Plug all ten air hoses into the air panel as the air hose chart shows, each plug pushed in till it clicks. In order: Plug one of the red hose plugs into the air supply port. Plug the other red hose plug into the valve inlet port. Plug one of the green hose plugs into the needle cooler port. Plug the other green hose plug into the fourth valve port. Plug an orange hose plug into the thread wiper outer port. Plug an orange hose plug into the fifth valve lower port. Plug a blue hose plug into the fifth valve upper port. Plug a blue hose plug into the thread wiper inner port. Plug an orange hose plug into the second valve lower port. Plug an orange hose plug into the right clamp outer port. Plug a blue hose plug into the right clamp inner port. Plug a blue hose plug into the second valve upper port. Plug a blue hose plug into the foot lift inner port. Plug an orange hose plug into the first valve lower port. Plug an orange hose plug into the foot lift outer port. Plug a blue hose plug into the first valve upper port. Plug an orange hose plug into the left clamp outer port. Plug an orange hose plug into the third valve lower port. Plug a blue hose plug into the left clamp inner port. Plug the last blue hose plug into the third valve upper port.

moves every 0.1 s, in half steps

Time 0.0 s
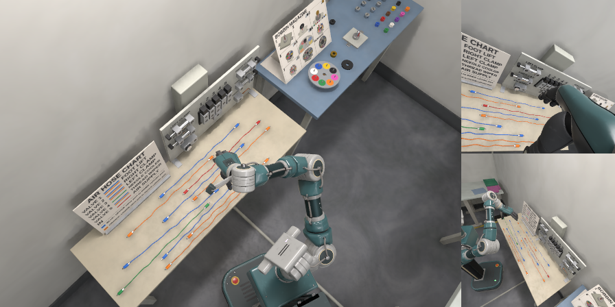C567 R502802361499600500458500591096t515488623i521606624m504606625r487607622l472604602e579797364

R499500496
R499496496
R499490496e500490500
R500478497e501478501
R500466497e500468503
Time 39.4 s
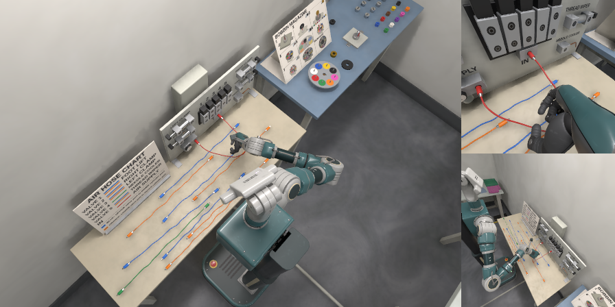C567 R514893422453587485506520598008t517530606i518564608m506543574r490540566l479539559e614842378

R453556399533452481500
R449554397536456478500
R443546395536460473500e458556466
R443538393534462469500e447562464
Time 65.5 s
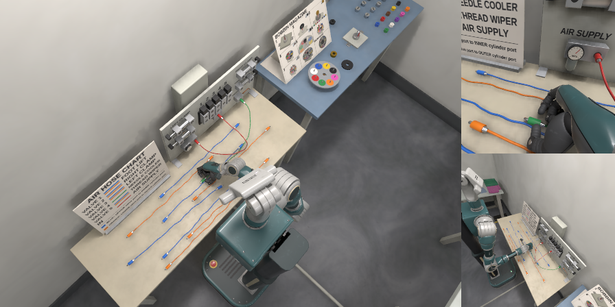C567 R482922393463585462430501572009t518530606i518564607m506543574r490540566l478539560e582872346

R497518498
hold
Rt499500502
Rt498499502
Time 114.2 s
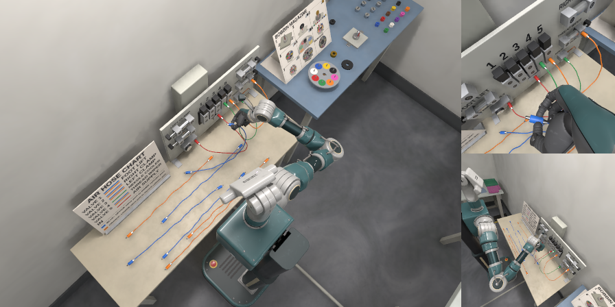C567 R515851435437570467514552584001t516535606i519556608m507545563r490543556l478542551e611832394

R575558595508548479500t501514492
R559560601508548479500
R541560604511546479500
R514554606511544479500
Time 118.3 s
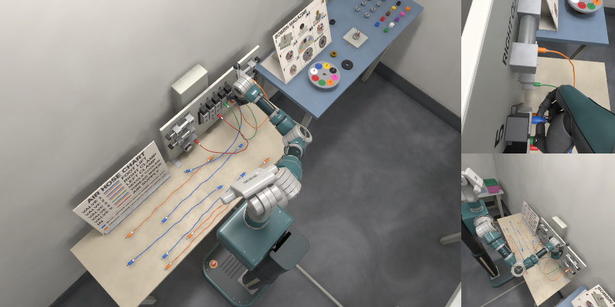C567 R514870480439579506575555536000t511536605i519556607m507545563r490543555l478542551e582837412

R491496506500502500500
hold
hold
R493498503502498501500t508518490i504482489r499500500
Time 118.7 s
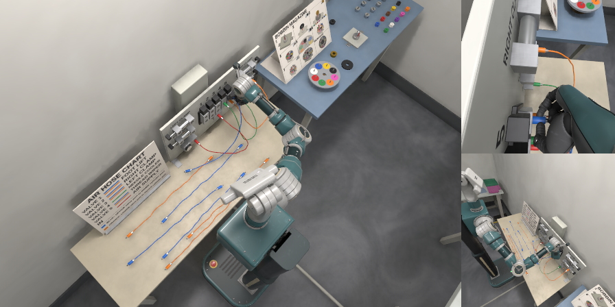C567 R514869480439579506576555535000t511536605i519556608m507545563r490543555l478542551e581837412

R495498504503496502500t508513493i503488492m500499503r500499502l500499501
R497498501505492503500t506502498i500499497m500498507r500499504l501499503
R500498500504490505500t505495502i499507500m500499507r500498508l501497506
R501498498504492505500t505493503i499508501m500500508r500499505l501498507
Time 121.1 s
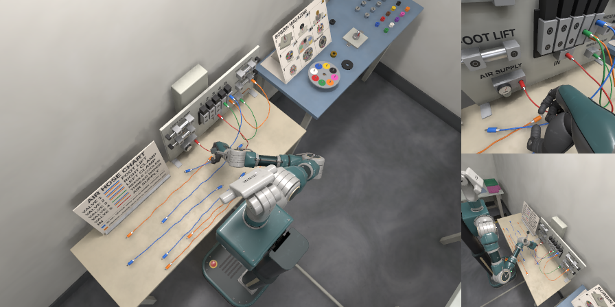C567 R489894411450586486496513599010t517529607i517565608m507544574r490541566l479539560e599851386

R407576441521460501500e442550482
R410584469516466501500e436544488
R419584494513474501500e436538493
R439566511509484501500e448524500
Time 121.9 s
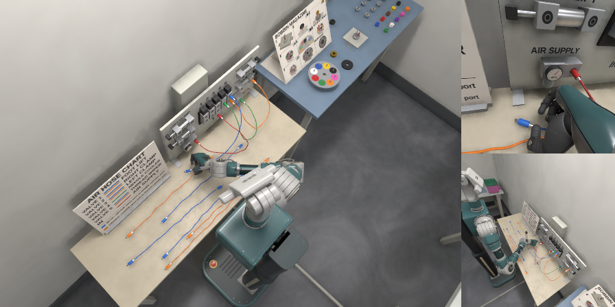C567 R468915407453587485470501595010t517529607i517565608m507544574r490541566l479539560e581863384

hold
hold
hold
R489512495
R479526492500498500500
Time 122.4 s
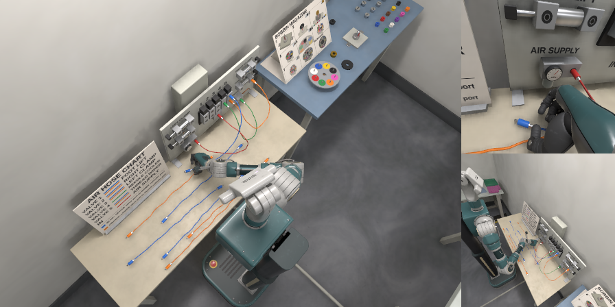C567 R468916407453587485471501596010t517529607i517565608m507544574r490541566l479539560e580863383

R473534487
R475534491500498500500
R483532494
R493528496
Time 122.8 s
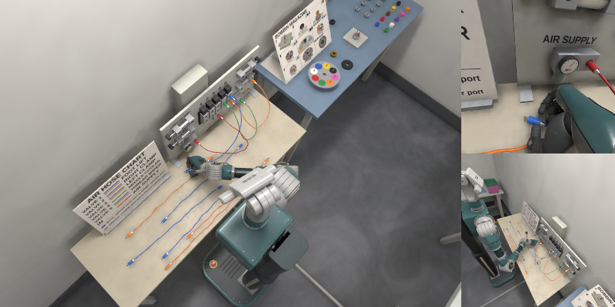C567 R463923406453587484469501595010t517529607i517565608m507544574r490541566l479539560e574866381

R498518496
hold
hold
hold
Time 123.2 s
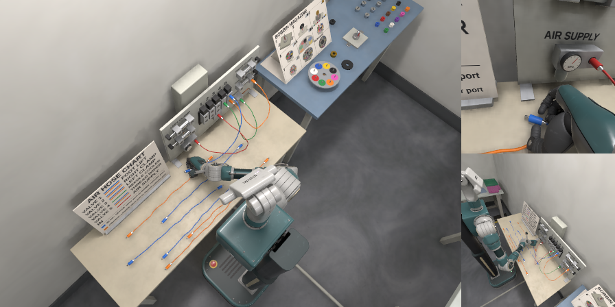C567 R462924406453587484469501595010t518529606i518565607m507544574r490541566l479539560e574867380

R500508496t500502500i500497500
R499506494t500504500i501495500
hold
R498506496t500504500i501496500
Ri500496501
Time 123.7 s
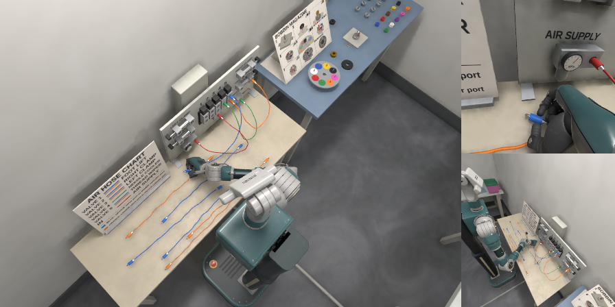C567 R462924405453587484469501595005t518532606i519560607m507544574r490541566l479539560e573867380

Ri500496501
Rt499499500i499500500
Rt500505498i501495498m500500499r500500499l500500499
R503502495t501511495i502490495m500500497r500500497l501500497
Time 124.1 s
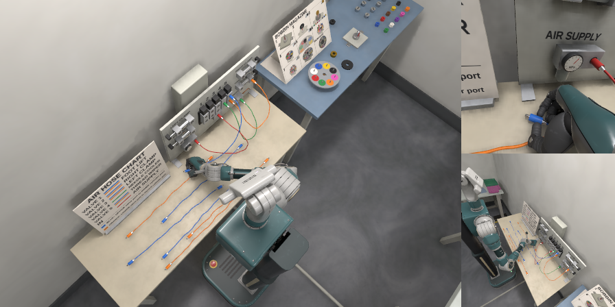C567 R462924406453587484469501595003t518532606i518558607m507544574r490541565l478539560e573867380

R505494496t502515493i503486493
R507478497t501514493m500500497r500500497
R509460496501500498500t501513494i502489494m500500497r500500497l501501497e514486519
R522442488500502496500t500508496i501493496m500500497e526482519
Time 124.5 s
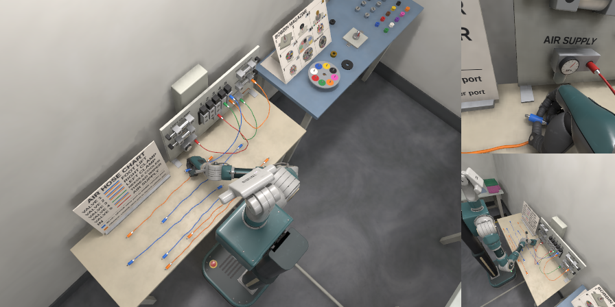C567 R463920405454587484469501595001t518534606i519556607m507544570r490541562l479539556e575866381

R538428481502506494500t500506497i501494497m500500497r500500497e536482514
R563422479502512489500t500507497m500500497r500501497l500500498
R586424484501518484500t501509496i502492496m500500497l500500498
R603432506501524479500t501510495i502490494m500500497r500501497l500500498
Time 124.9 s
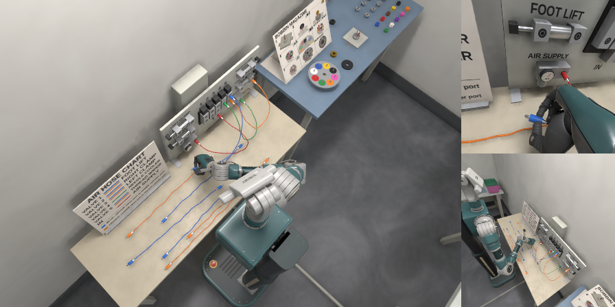C567 R475905403459590489477502597001t517534606i519556608m507544566r490541558l479540553e584862383

R611442530501530477500t502512494i502489493m500500497l500501498e556462519
R614452551499534476500t502513493i502488492m500501498r499501498e553456524
R614460563498538477500t502514492i503487492m500501498e552454523
R612466571496542483500r499501499l500501499e552452519
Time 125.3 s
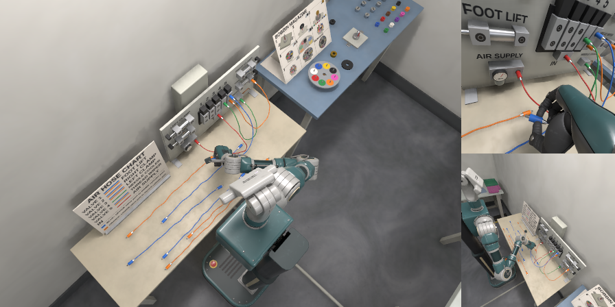C567 R499895412471596496501504600001t517535606i519556608m507545563r490542556l479541551e595854386

R613470576495546490500e554448515
R612472581489548498500e561442508
R610472584484550506500e563438502
R603474591479548515500
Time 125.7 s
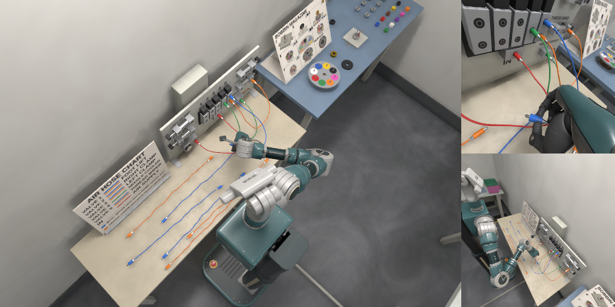C567 R521890429472596498533512594001t517535606i519556608m507545563r490542556l478542551e607843388

R595474600476546523500t502512494i503488493r500501500
R579474611475542529500t501511495i502490494
R562472620472540532500t501506497i501494497
R539472629473534535500e476498534
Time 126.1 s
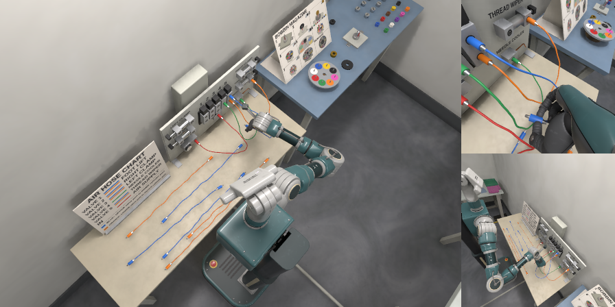C567 R537885452453588491555536575001t517535606i519556608m507545563r490543556l478542551e612838387

R519474635475528536500t501508496i501493496e459494557
R503476634480522532500t501509496i502491495
R493478623484518525500t501511495i502490494
R483482601489512517500t502512494i503488493
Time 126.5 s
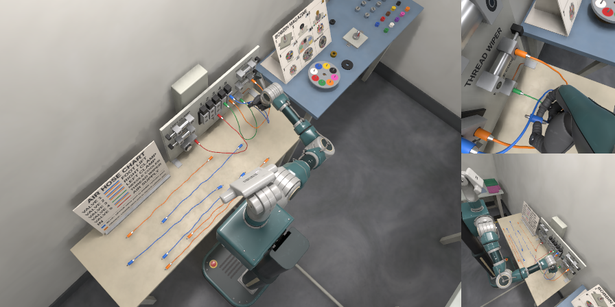C567 R538880479433573488555560558001t517535606i519556608m507545563r490543556l478542551e602836400

R478488576494506510500t502514493i503486492
R478494543t502515492
R483498520
Rt502514493i503487492
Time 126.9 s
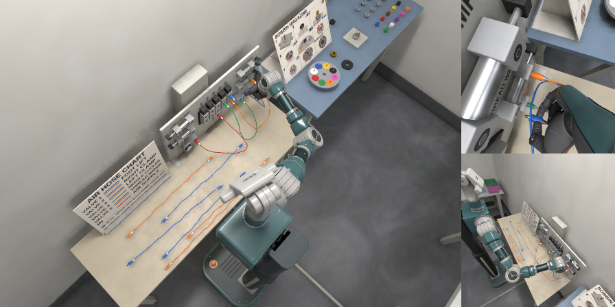C567 R534878491429570487554565554001t517535606i519556608m507545563r490543556l478542551e592835408

R498498499t501509496i502491495
Rt501507497i502493497
hold
R499498497500502500500i501493496
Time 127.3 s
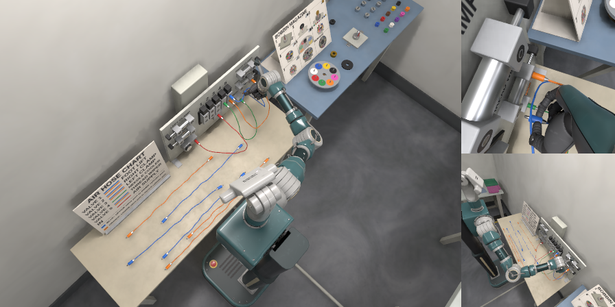C567 R534878491430570487554564555001t517534606i520556608m507545563r490543556l478542551e592835408

Ri500492496
hold
hold
hold
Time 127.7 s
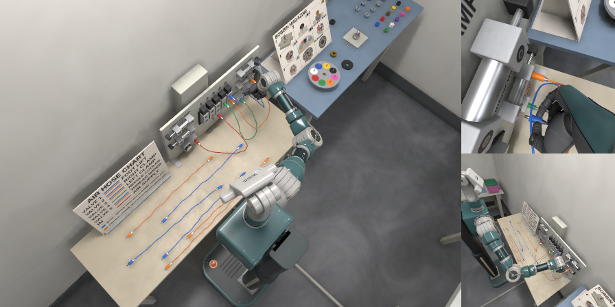C567 R534878491429570488554564554001t517534607i518556608m507545563r490543556l478542551e592835408

hold
hold
hold
hold
R496498502498506499500
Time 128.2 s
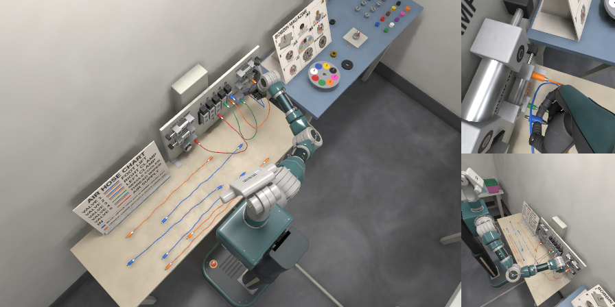C567 R534878491429570488554564554001t517534607i518556608m507545563r490543556l478542551e592835408

R491498506498514496500
R490498508498512496500
R490498505
R491498506498502499500
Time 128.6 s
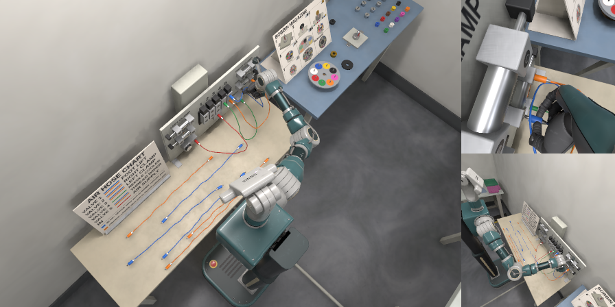C567 R532878493430571491559564549001t517534607i518556608m507545563r490543556l478542551e589835410

R490498505498502499500
Rt502509496i502492495
Rt502510495i502490494
Rt502512494i502489493
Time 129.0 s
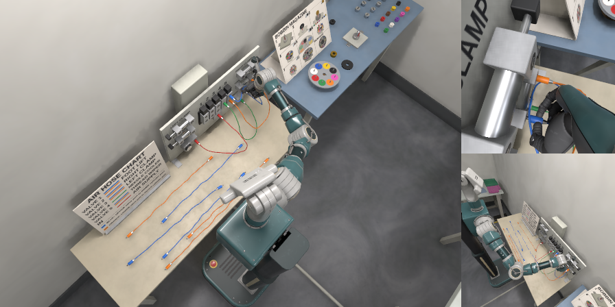C567 R531878494430571492560564548001t516534606i519556608m507545563r490543556l478542551e587835411

Rt502513493i502488493
Rt503515492i503487492
Rt503516492i503485491
hold
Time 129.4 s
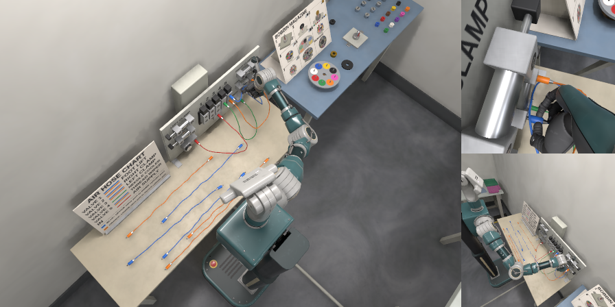C567 R531878494430571492560564548001t516534606i519556608m507545563r490543556l478542551e587835411

hold
hold
hold
hold
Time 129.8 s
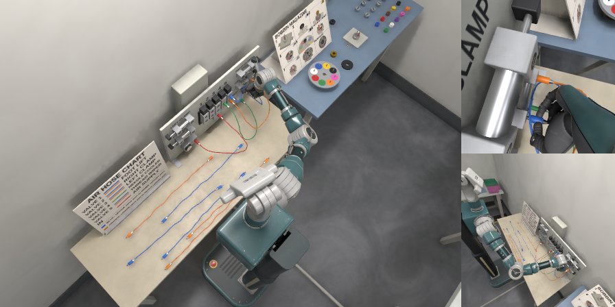C567 R531878494430571492560564548001t516535606i519556608m507545563r490543556l478542551e587835411

R494498501499504497500t504518490i504483489
R492498502498506496500t504520488i504482487
R488498504496506495500
R486498508495506497500
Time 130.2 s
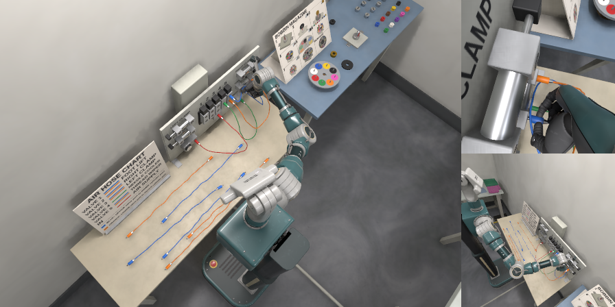C567 R530878494432573493563563545001t515535606i519556608m507545563r490543556l478542551e585835412

R485498509497506498500
R485498509498506496500
R486498508
hold
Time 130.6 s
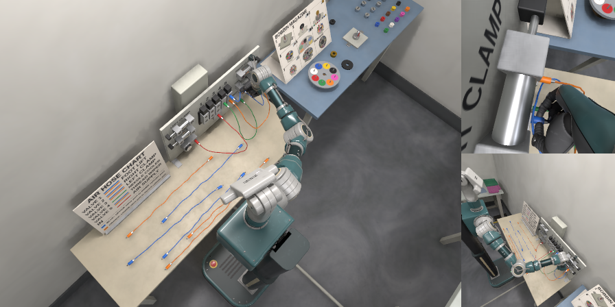C567 R529878495433574493566563541000t514535606i519556608m507545563r490543556l478542551e582834414

hold
hold
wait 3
R492498505501498503500t506518489i504483488m500500501
R493498503502496504500t505511495i502491494m500499504r500499502l501499503
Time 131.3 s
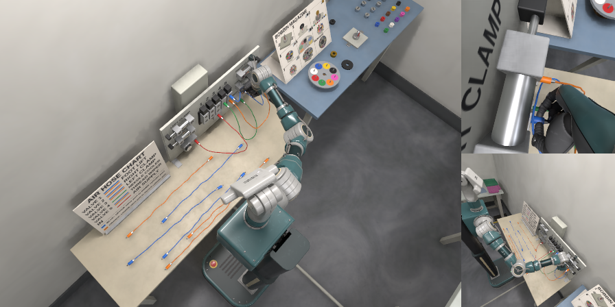C567 R529878495433574493565563542000t514535606i519556608m507545563r490543556l478542551e582835414

R497498501506492506500t504500499i500502498m500498508r500498507l501498507
R498498499506490506500t504494502i499508500m499500507r500498506l501498505
R501500498505492503500t504493502i499509500m499500505l500499503
R504498498503494502500t503493502i499508501r500500502l500500502
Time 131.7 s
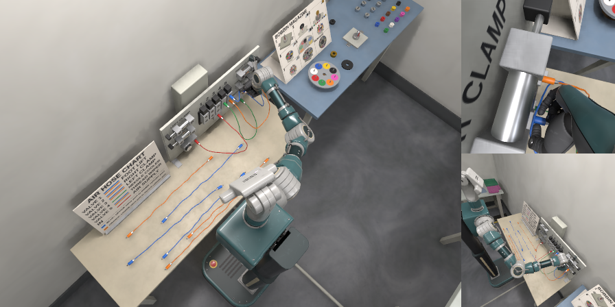C567 R529879496431572492561564547009t517530607i518564607m506544571r490541562l479539556e584835412

R509494494t502496499i499503500m500500502r500500502l500500502
R512488493t502498499i500499500m500500502r500500502
R521478492m500500502r500500502l500500502
R531466489t500501500m500500502
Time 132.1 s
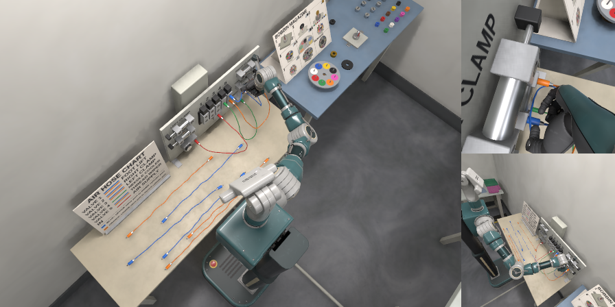C567 R532876495431572492560564548012t519527606i518565608m506543573r490541564l478539559e587834412

R534448479t499502500
R528426470r500499501
R507408455500498500500
R483400437
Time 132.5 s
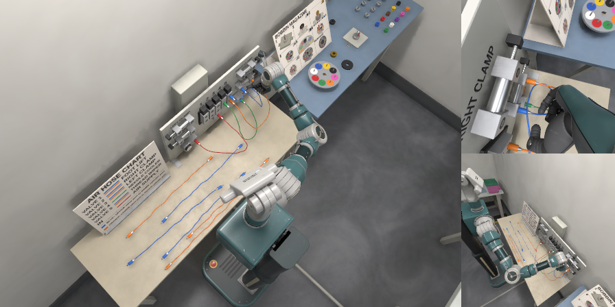C567 R536860489431572492560564548010t518529606i518565608m506543574r490540566l478539560e595829410

R459412419500496500500e525480494
R443432407498494499500
R428464397496492500500
R418490394497490501500
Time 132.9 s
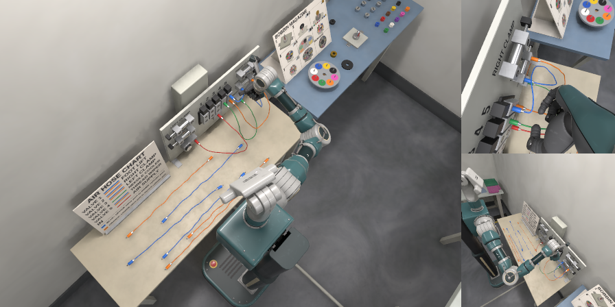C567 R524849470431572489559564550010t518529606i518565608m506543574r490540566l478539560e598827409

R412512392497488501500
R409524393497486501500
R409532397496484502500
R409538397496480502500
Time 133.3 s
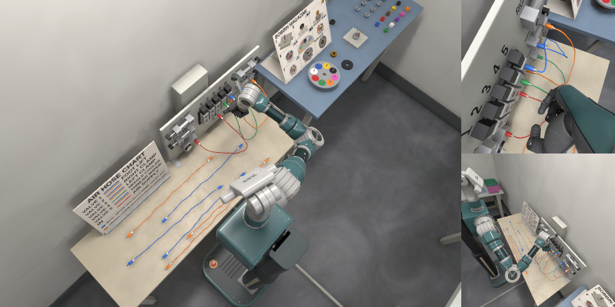C567 R506854449432571481553565554010t518529606i518565608m506543574r490540566l478539560e593834408

R410542398498478503500
R411542398501474506500
R411542401505470508500
R411542401506468509500
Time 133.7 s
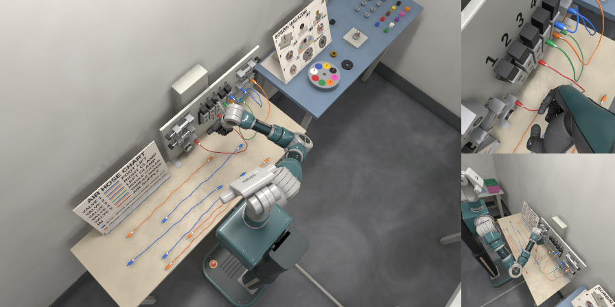C567 R488863428435569469539566564010t518529606i518565608m506543574r490540566l478539560e584844406

R411542401507464511500
R409542400510462514500
R411544401516460515500e460538477
R412544399520458517500e459536474
